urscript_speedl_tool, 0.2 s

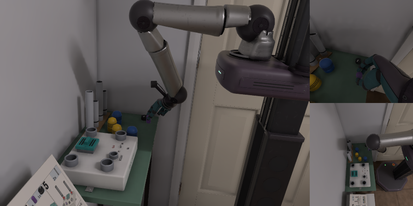R 15 514 1091, -53 84 8, 16 0 99, 16, tips 15 28 124, 24 59 125, 6 59 125, -10 40 60, -21 41 55. Base. Camera 584, 3 38 93, 100 -8 0

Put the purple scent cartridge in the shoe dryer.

speedl(in_tool([0.013, -0.222, -0.058, 0.20, 0.01, -0.39]), a=5)
rq_move(252)
set_thumb([0.004, 0.014, 0.000])
set_index([-0.005, -0.003, -0.001])
set_middle([0.001, -0.007, 0.001])
set_ring([0.000, 0.005, -0.007])
set_little([-0.003, -0.001, -0.007])
set_base([0.000, 0.000, 0.00])
